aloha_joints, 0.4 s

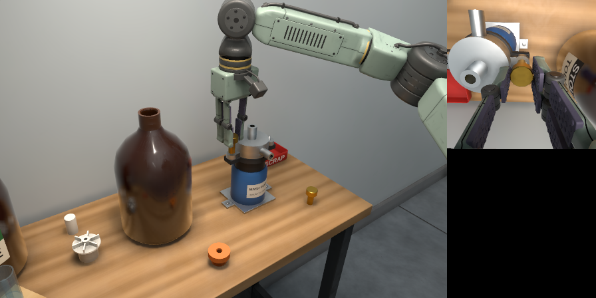R joints 20 107 -80 83 106 -102 49, 731 225 194, 0 0 -100, -31 95 0, 26. Torso joints 589. Base. Camera 50 493 584, 81 -30 -51, -33 -94 3
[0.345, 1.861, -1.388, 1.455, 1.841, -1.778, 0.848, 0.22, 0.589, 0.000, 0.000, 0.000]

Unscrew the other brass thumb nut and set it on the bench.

[0.345, 1.838, -1.362, 1.458, 1.818, -1.798, -0.054, 0.00, 0.588, 0.000, 0.000, 0.000]
